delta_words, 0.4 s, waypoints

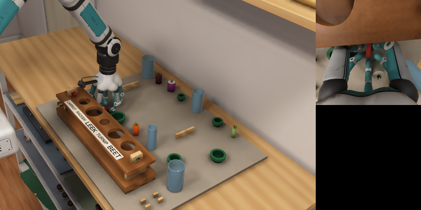R -158 845 1178, -5 100 -2, 39 4 92, 41, tips 0 -30 147, 28 -9 146, 15 20 146, -18 24 146, -23 -7 147. Base. Camera 1729, 2 58 82, 100 -4 0

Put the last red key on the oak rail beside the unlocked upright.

R down 7 tipaway 0 open 1t500499499i500500499m500500500r500501500l500500500 B500500500
